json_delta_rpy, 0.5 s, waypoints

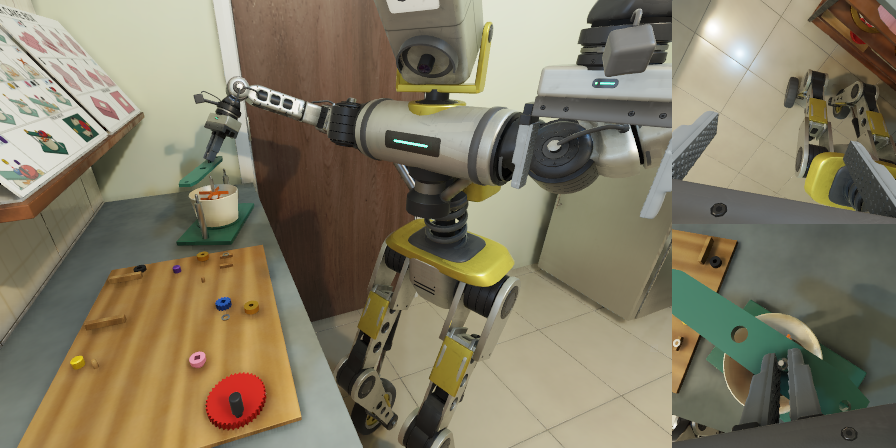R 251 -590 202, 57 2 -82, 4 -100 0, 9. L 195 281 309, 0 0 -100, 0 -100 0, 110. Base. Camera 613 359 441, -59 -67 -44, -74 67 -3

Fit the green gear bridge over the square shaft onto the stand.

{"right": {"position": {"x": -21.2, "y": -11.9, "z": -15.4}, "rotation": {"roll": 0.2, "pitch": -0.4, "yaw": -0.9}, "grip": 0.00}, "left": {"position": {"x": 0.1, "y": 0.2, "z": 0.2}}}
